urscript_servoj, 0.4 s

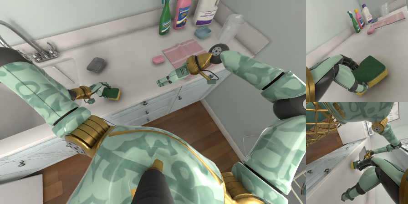R joints 114 18 68 82 -22 -55 -105, 382 53 181, 26 36 -90, -73 69 6, 76, tips 13 -5 104, 18 84 105, 3 84 105. L joints 151 52 -56 116 94 -47 -146, 281 379 27, 15 -29 -95, -98 -18 -10, 46, tips 14 -11 105, 18 -70 105, 4 -69 106. Torso joints 761. Camera 110 22 563, 36 14 -92, 36 -93 0
servoj([1.9813, 0.3083, 1.1953, 1.4265, -0.3852, -0.9565, -1.8308]) # right
rq_move(13) # right
set_thumb([0.013, -0.005, 0.104]) # right
set_index([0.018, 0.084, 0.105]) # right
set_middle([0.003, 0.084, 0.105]) # right
servoj([2.6315, 0.9084, -0.9794, 2.0283, 1.6479, -0.8120, -2.5438]) # left
rq_move(110) # left
set_thumb([0.014, -0.011, 0.105]) # left
set_index([0.018, -0.070, 0.105]) # left
set_middle([0.004, -0.069, 0.106]) # left
set_torso([0.761])

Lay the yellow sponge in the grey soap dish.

servoj([1.9775, 0.3033, 1.1957, 1.4148, -0.3843, -0.9622, -1.8333]) # right
rq_move(12) # right
set_thumb([0.013, -0.006, 0.104]) # right
set_index([0.018, 0.084, 0.106]) # right
set_middle([0.004, 0.084, 0.105]) # right
servoj([2.5774, 0.9321, -0.9142, 1.8563, 1.5359, -0.7868, -2.3553]) # left
rq_move(165) # left
set_thumb([0.013, -0.019, 0.104]) # left
set_index([0.018, -0.064, 0.105]) # left
set_middle([0.004, -0.065, 0.105]) # left
